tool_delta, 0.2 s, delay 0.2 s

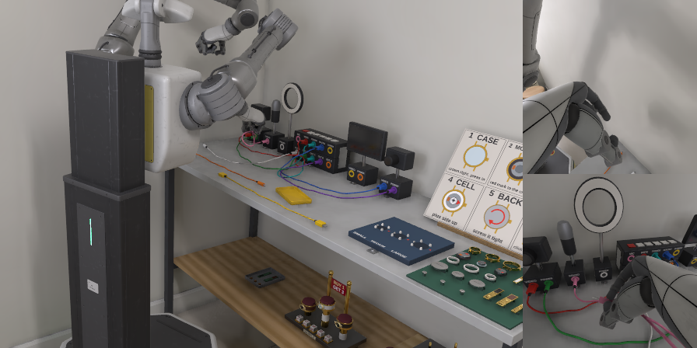R -5 549 2135, -8 84 54, 99 0 15, 0, tips 18 41 122, 19 60 123, 7 48 68, -11 46 61. L -174 259 2136, -12 81 57, 98 0 20, 17, tips 16 -27 122, 17 -73 124, 7 -47 80, -11 -43 71. Base. Camera 655, 2 32 95, 100 -6 0

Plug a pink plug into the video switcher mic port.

R486529492482496528500t503526486i505475483m500501499r499501499 L500500500500500500499t500500500i500501500m500500500r500500500 B500500500
